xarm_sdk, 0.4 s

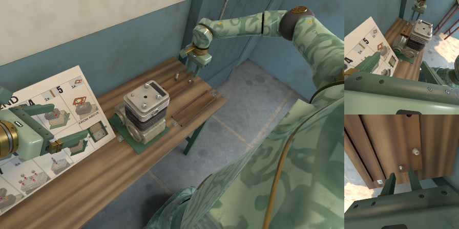R 509 -378 846, 0 0 -100, 100 0 0, 34. L 489 185 1023, 15 -80 -59, -98 -19 1, 110. Base. Camera 177 209 1457, 30 -47 -83, -69 -71 15
right.set_servo_cartesian([508.8, -377.7, 846.1, -179.7, 0.1, 90.2])
right.set_gripper_position(265)
left.set_servo_cartesian([489.5, 184.5, 1023.0, 178.9, -54.2, -77.9])
left.set_gripper_position(849)
base.move(0.0, 0.0, 0.0)

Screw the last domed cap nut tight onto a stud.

right.set_servo_cartesian([507.9, -378.0, 830.5, -180.1, 0.0, 86.8])
left.set_servo_cartesian([489.5, 184.6, 1023.1, 178.9, -54.2, -77.9])
left.set_gripper_position(850)
base.move(0.0, 0.1, 0.0)
